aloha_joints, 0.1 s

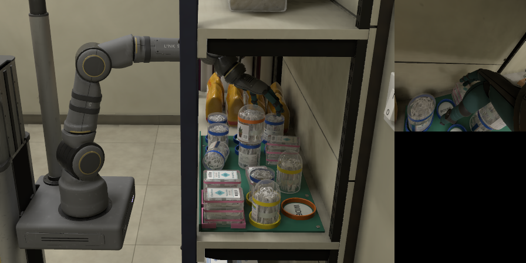R joints -41 5 -27 90 -34 48 86, 565 71 128, 40 22 -89, 66 -75 11, 79, tips 13 -6 104, 18 86 105, 3 85 106. Torso joints 399. Base. Camera 399 -1247 631, -2 92 -40, 100 2 0
[-0.713, 0.085, -0.469, 1.562, -0.587, 0.836, 1.493, 0.98, 0.013, -0.006, 0.104, 0.018, 0.086, 0.105, 0.003, 0.085, 0.106, 0.399, 0.000, 0.000, 0.000]

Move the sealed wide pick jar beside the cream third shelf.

[-0.665, -0.065, -0.500, 1.619, -0.569, 0.838, 1.474, 1.00, 0.013, -0.008, 0.104, 0.018, 0.087, 0.105, 0.003, 0.087, 0.105, 0.399, 0.000, 0.000, 0.000]
